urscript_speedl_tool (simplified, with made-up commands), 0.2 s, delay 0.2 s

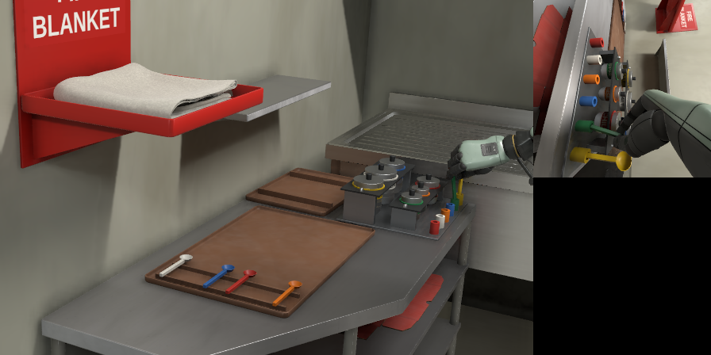R 536 617 2073, -33 62 71, -94 -14 -31, 0, tips 20 46 149, 22 68 150, 8 54 76, -13 52 68. Base. Camera 716, 1 30 95, 100 -5 0

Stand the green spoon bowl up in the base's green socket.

speedl(in_tool([0.024, -0.002, -0.016, -0.28, -0.40, -0.11]), a=5)
rq_move(255)
set_thumb([0.000, 0.000, 0.000])
set_index([0.000, 0.000, 0.000])
set_middle([0.000, 0.000, 0.000])
set_ring([0.000, 0.000, 0.000])
set_base([0.000, 0.000, 0.00])
